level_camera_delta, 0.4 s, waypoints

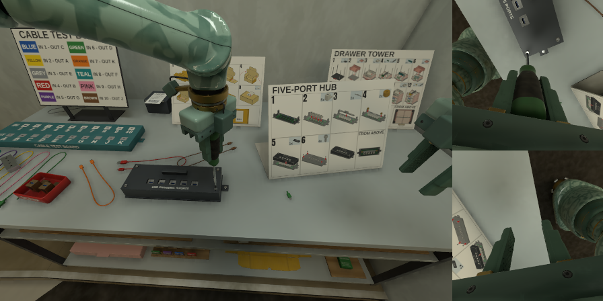R 335 234 186, 0 100 0, -5 0 -100, 38. L -31 269 290, 0 100 1, 64 0 77, 29. Base. Camera 466, 0 68 74, 100 0 0

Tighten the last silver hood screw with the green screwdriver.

R500500500 L500509500500523500490 B500500500
